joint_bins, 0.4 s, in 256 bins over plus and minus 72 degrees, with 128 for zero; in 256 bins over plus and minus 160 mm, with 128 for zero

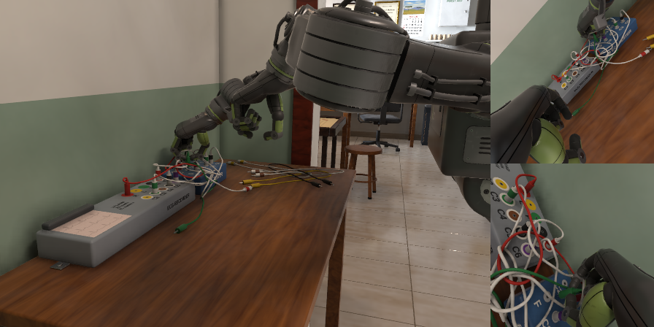R joints 97 19 -114 65 70 -35 29, 693 -82 83, 24 -14 -96, 84 53 13, 1, tips 17 33 108, 19 54 110, 7 45 63, -10 43 56, -22 42 51. L joints 97 55 -80 130 70 -81 61, 424 152 193, -1 0 -100, -97 25 1, 13, tips 17 -27 107, 17 -67 108, 6 -43 74, -10 -40 66, -21 -39 59. Torso joints 336. Base. Camera 202 892 333, 31 -92 -23, -95 -32 1

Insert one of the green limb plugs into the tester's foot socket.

128 129 128 132 124 127 133 0 128 128 128 128 128 128 128 128 128 128 128 128 128 128 128 128 128 128 128 128 128 128 36 128 128 128 128 128 128 128 128 128 128 128 128 128 128 128 128 128 128 128
